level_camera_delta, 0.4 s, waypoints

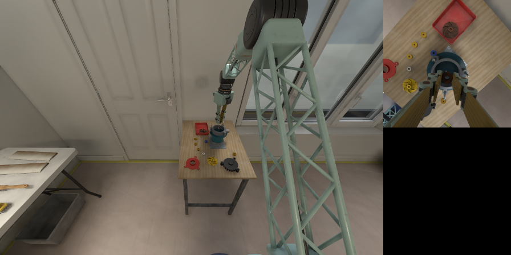R 227 588 856, -1 100 1, 80 0 60, 28. Base. Camera 830, 0 61 79, 100 0 0

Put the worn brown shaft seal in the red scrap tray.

R420491626499521499492 B500500500
